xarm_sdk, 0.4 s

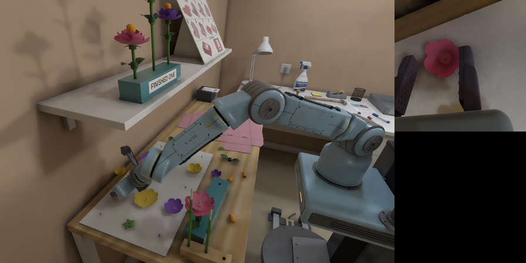R 756 330 25, 70 -10 -71, -16 -99 -1, 47. Base. Camera 390 753 535, 25 -83 -50, -95 -32 6
arm.set_servo_cartesian([756.3, 330.4, 25.2, -179.2, -45.1, -9.6])
arm.set_gripper_position(551)
base.move(0.0, 0.0, 0.0)

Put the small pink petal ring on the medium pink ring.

arm.set_servo_cartesian([756.2, 330.2, 25.4, -179.1, -45.2, -9.6])
arm.set_gripper_position(421)
